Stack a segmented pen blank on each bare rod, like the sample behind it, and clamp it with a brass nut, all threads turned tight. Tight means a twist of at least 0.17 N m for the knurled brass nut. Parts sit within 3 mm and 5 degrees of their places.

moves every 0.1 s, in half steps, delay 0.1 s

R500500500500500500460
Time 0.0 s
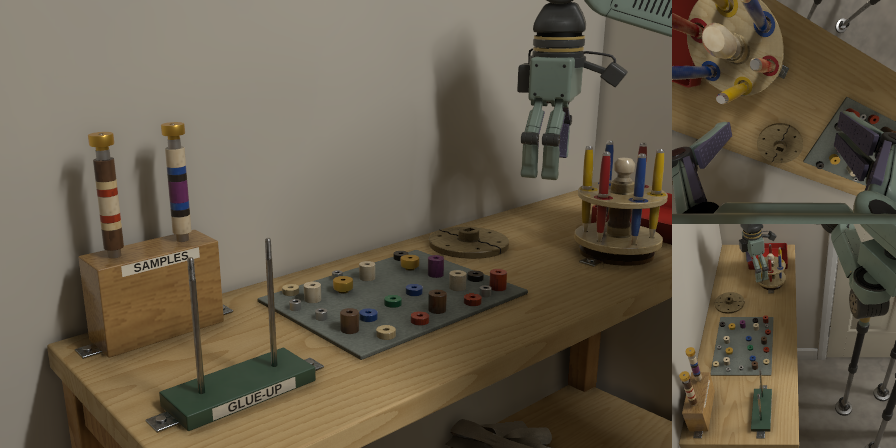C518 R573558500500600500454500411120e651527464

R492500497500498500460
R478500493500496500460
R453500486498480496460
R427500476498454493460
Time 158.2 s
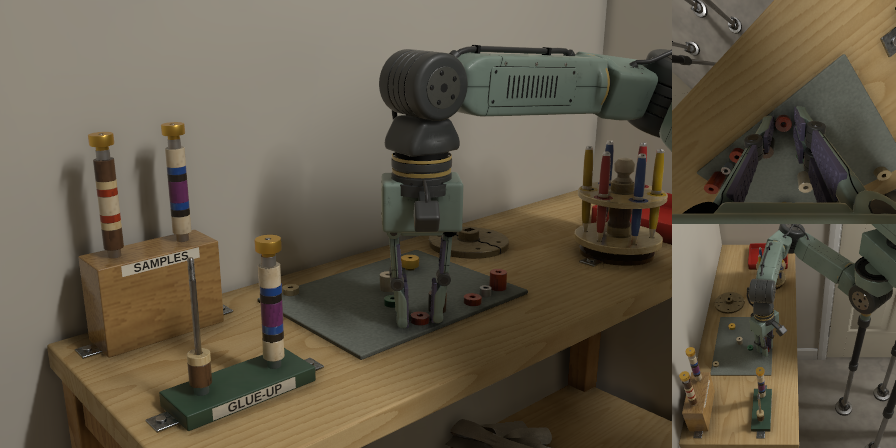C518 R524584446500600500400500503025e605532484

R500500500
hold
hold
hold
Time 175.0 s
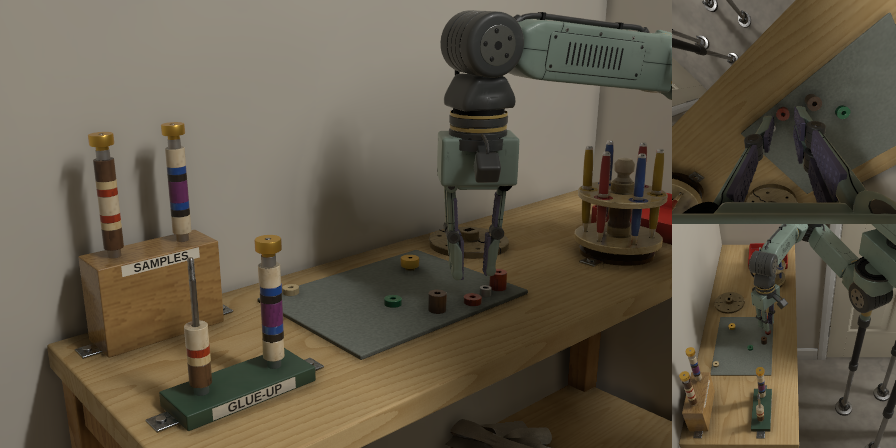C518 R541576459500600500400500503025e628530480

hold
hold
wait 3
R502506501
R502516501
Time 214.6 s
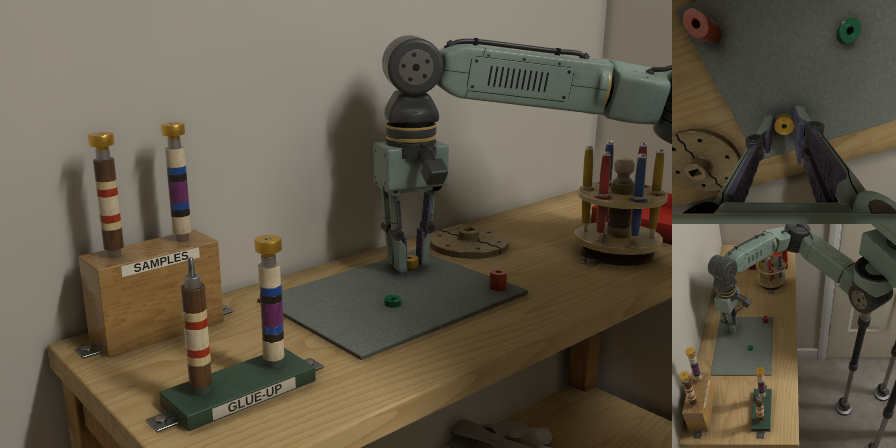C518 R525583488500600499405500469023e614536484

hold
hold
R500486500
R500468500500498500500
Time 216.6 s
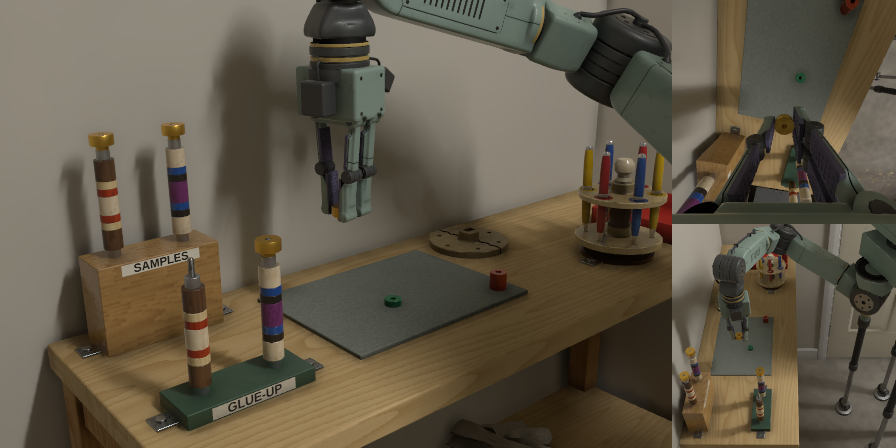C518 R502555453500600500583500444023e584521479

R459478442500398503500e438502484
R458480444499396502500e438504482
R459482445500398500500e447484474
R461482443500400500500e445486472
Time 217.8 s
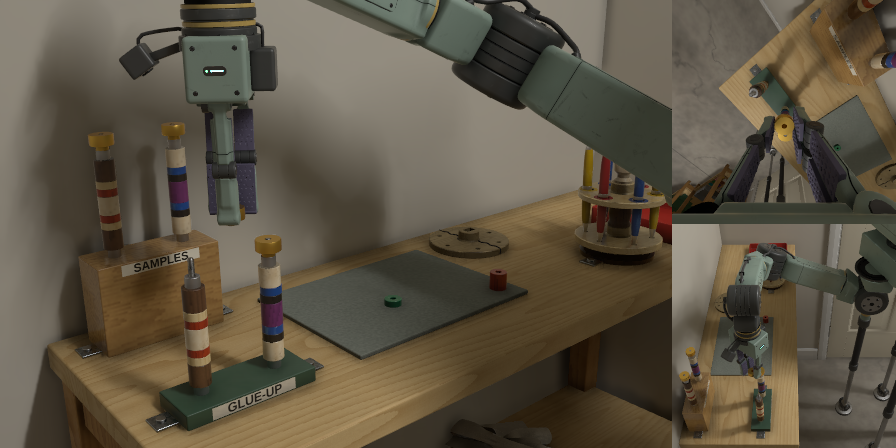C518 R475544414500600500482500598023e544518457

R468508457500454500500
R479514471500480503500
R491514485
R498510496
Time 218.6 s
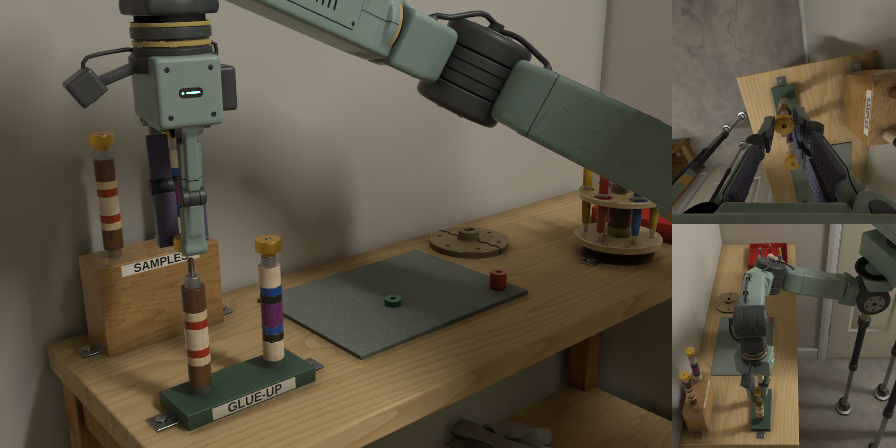C518 R469547405500600500454500589023e538520453

R500500500
R502504501
R502508501
R500514500
R499518502
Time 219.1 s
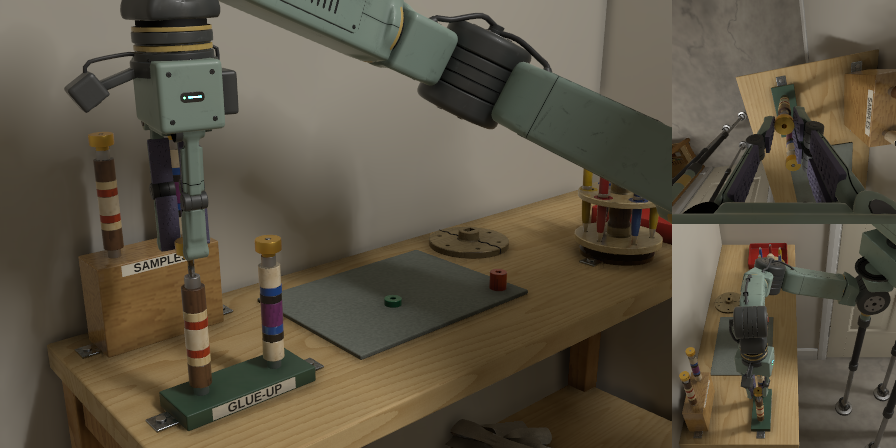C518 R469548405500600500454500589023e538521453

R499520502
R500512500
hold
hold
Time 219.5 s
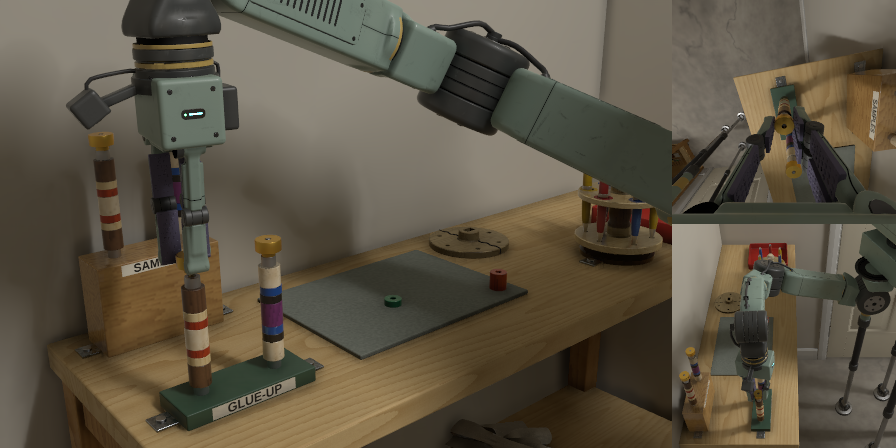C518 R469551405500600500454500589023e538523454

R500502500500546500500e507486501
R500502500500594500500
R500502500500612500500e513476500
R500502500500612500500
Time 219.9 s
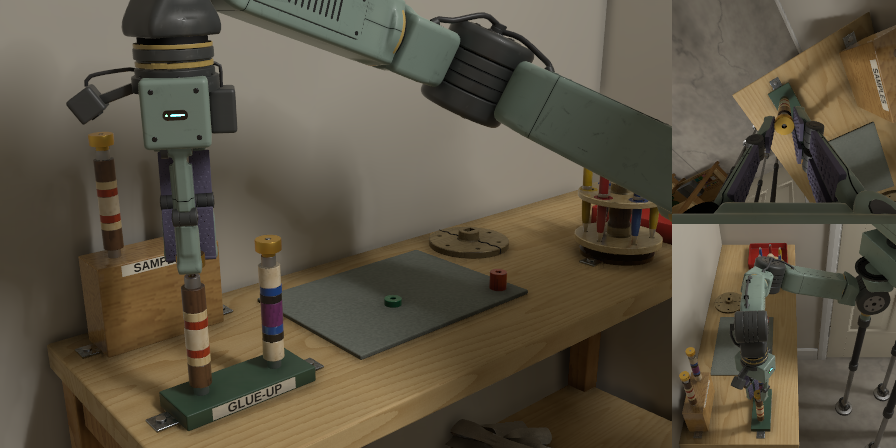C518 R469551405500600500496500600023e539521454

R500502500500612500500e510478497
R500502500500614500500
R500502500500612500500e511474496
R500502500500612500500
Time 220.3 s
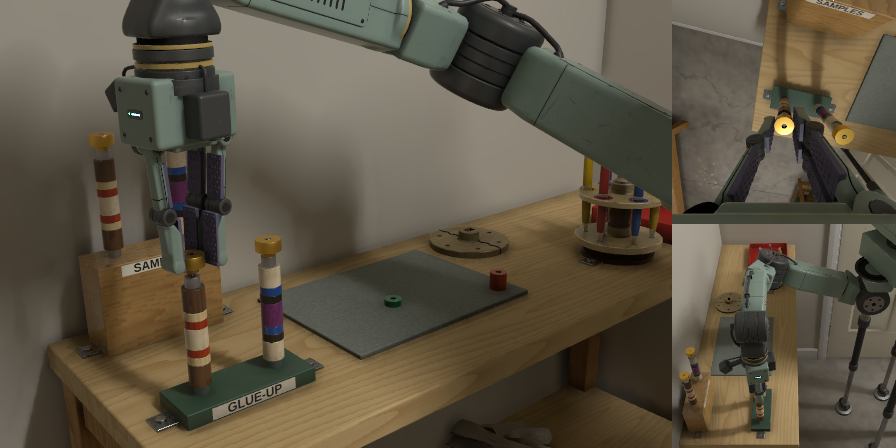C518 R469551405500600500571500570023e541516454

R500502500500614500500e512470494
R500502500498612499500
R500502500500616500500e503496500
R500502500500614500500
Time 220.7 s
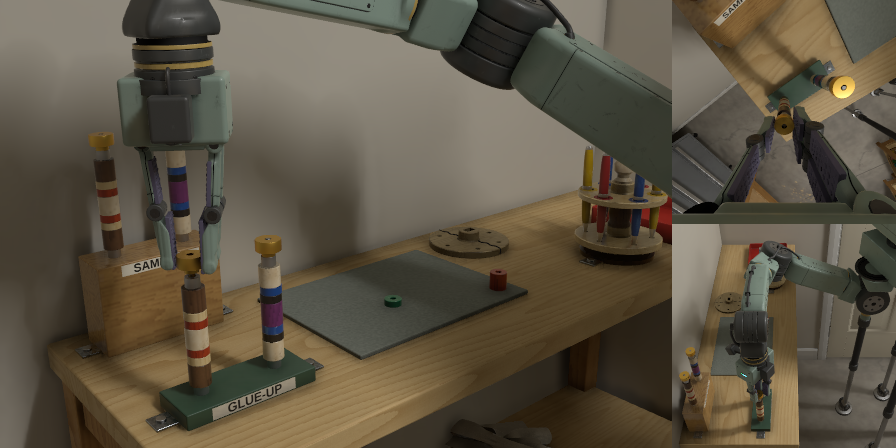C518 R469551405500600500600500494023e544510452

R500502500500614500500e499504502
R500502500500612500500
R500502500500612500500e500502500
R500502500500612500500
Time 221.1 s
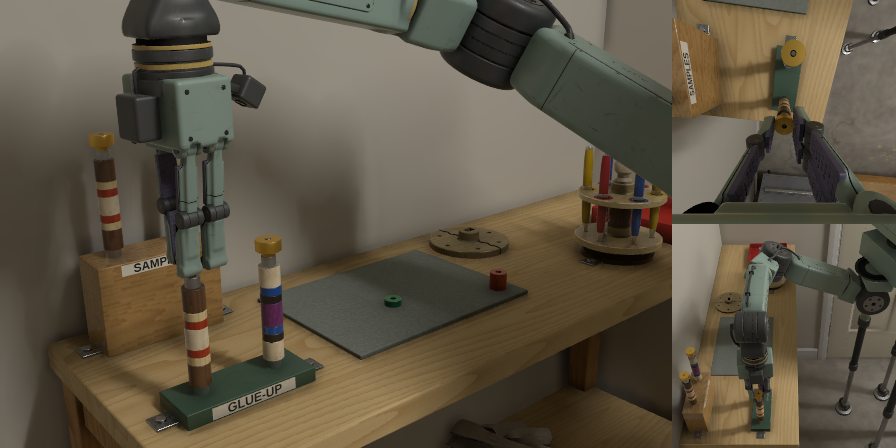C518 R469551405500600500562500422023e544510452

R500502500500614500500e500500500
R500502500499614502500e499506504
R500502500499614502500
R500502500500612500500e499504502
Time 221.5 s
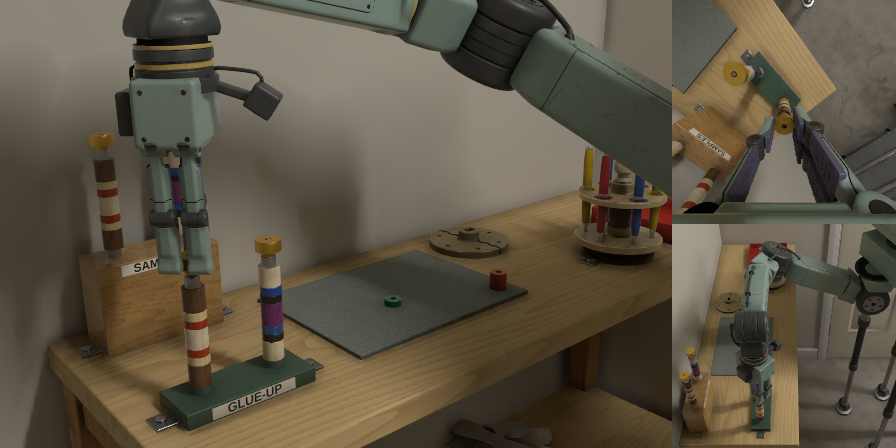C518 R469551405500600500483500401023e544511453

R498502499500614500500
R498502499500614500500e502502501
R500502500500614500500
R500502500500612500500e502500501
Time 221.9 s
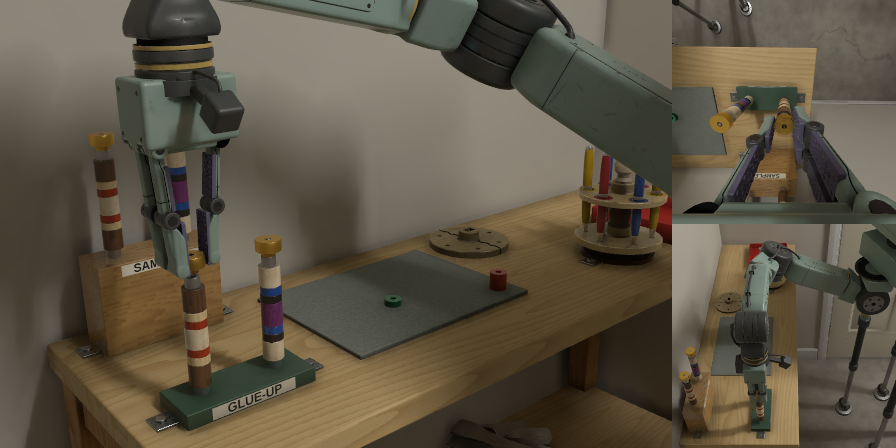C518 R469551405500600500416500446023e544510452

R500502500500614500500e498508503
R500502500500612500500
R500502500499614502500
R500502500500604500500e513474493
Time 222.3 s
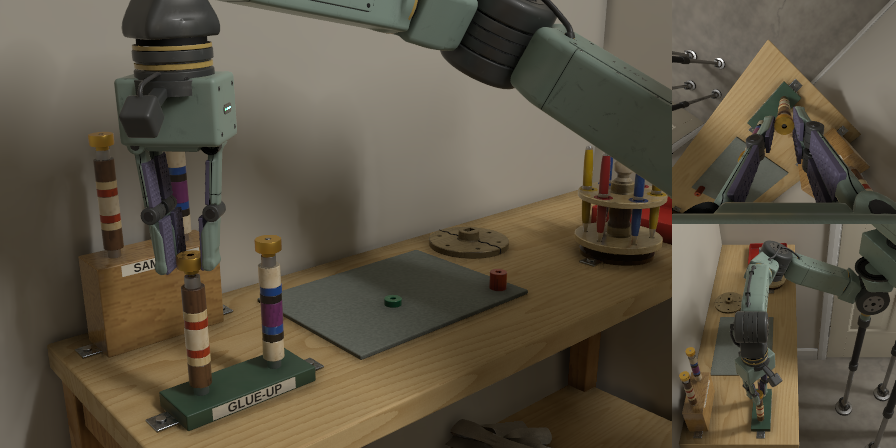C518 R469551405500600500404500527023e544510452

R500502500500566500500
R500502500500524500500
hold
hold
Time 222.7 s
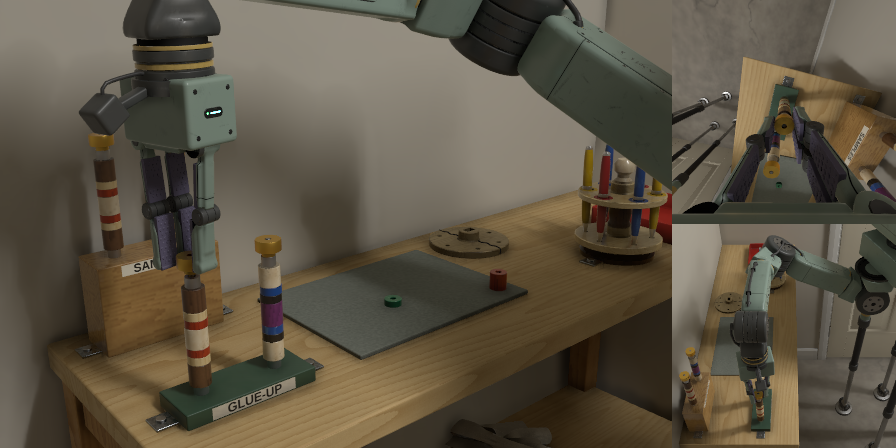C518 R469551405500600500422500563023e545506451

R500504500500500500510
R500504500500500500507
hold
R499500502500498500500
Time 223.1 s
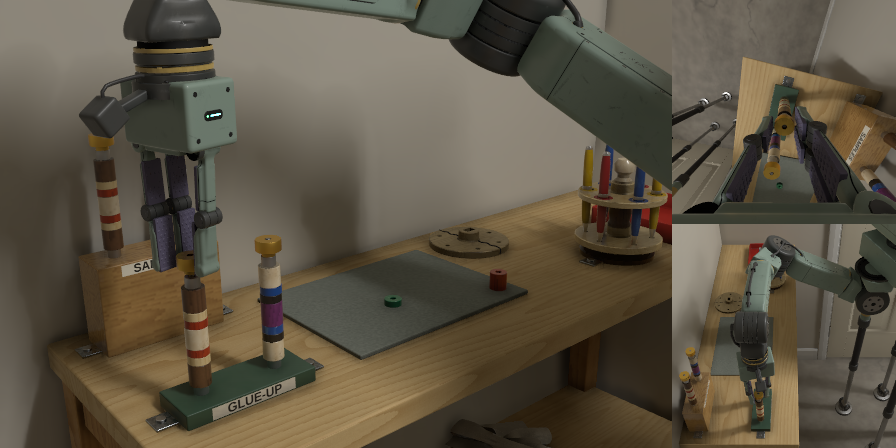C518 R469552405500600500422500563030e546507451

R500498500500490500500
R500498500500452500500
R500500500500412500500e489522507
R500500500500392500500
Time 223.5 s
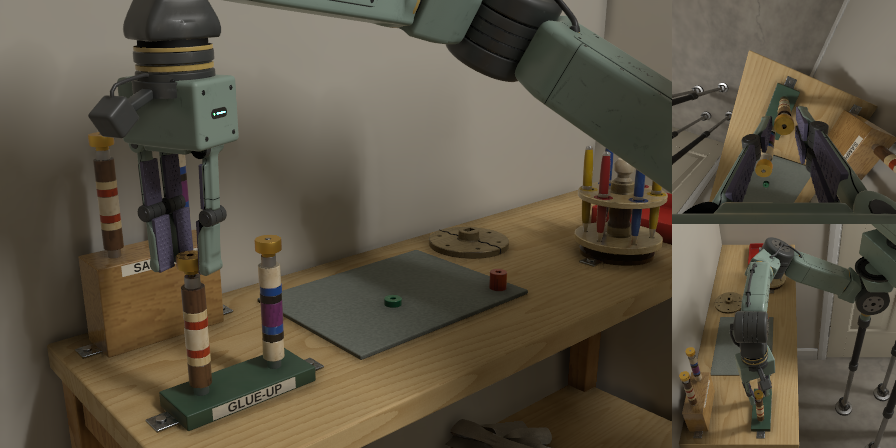C518 R469551405500600500406500534030e544509452

R498500499500386500500e488528506
R498500499500388500500
R500500500502390501500e489524504
R500500500502386501500
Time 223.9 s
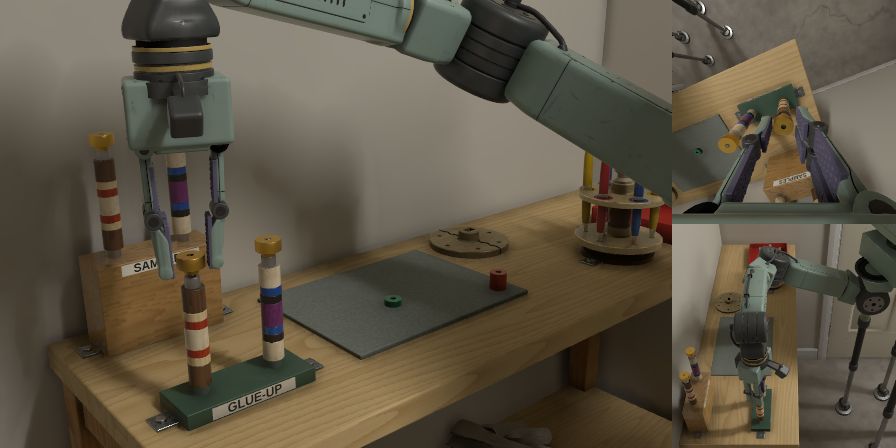C518 R469551405500600500407500463030e542514453

R502500501500386500500e492520504
R500502500500386500500
R500500500500386500500
R500500500501388498500e494508498
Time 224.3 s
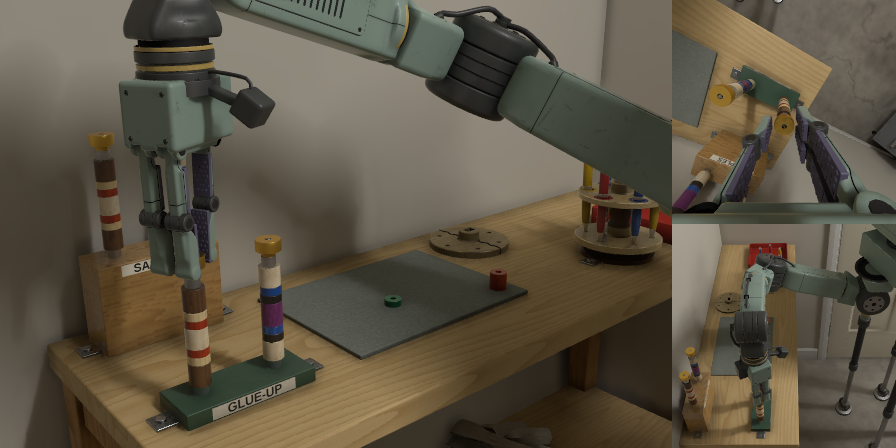C518 R469551405500600499477499403030e539521454

R500500500501388498500e502490497
R500500500502388501500
R500500500499388502500e502500501
R498502499500388500500e506488499
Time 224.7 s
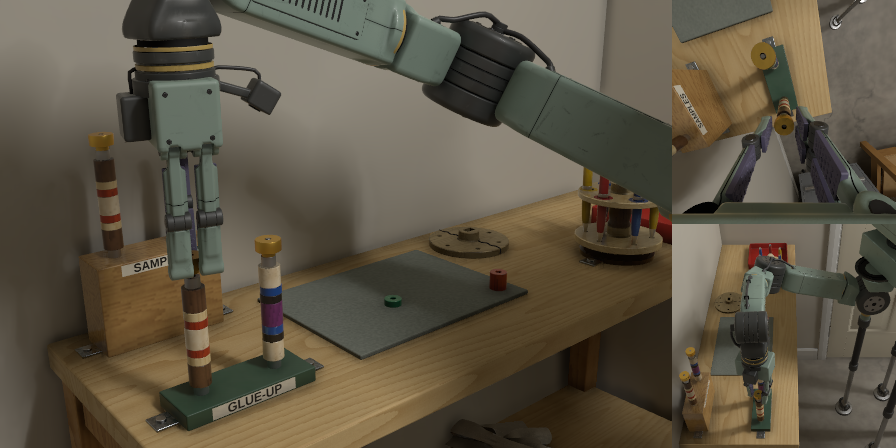C518 R469551405500600500556500417030e539521454

R500500500500386500500
R501498498500386500500e502500501
R500500500500388500500e503492500
R500500500502386501500
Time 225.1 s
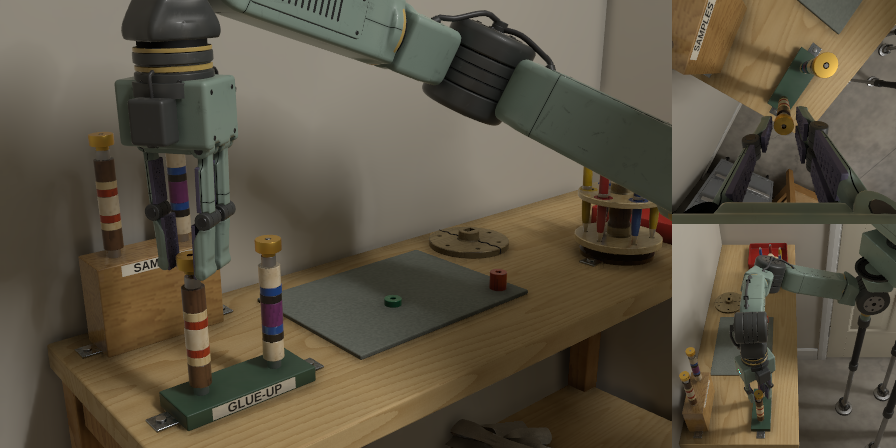C518 R469551405500600500599500486030e540519454

R500500500500386500500e496508499
R499502502500386500500e503494500
R500500500500386500500e503496500
R500498500500384500500e496506499
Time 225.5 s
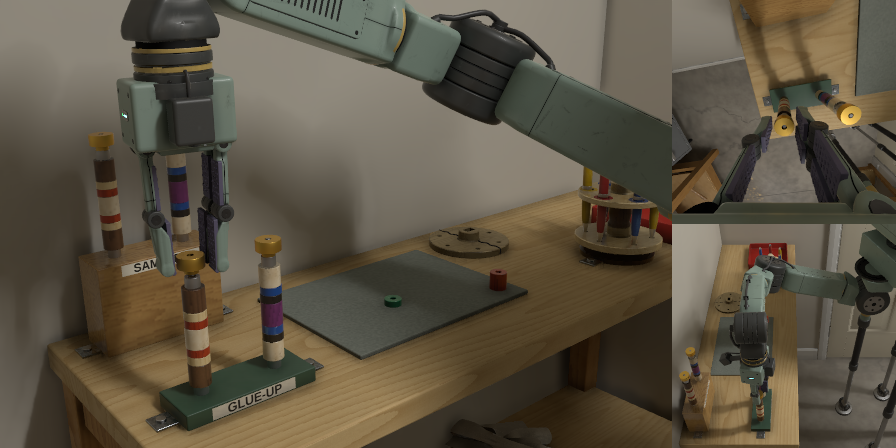C518 R469551405500600500576500564030e539520454

R500500500500386500500e503496500
R500500500500388500500e502498501
R500500500500386500500
R498500499500386500500e492520501
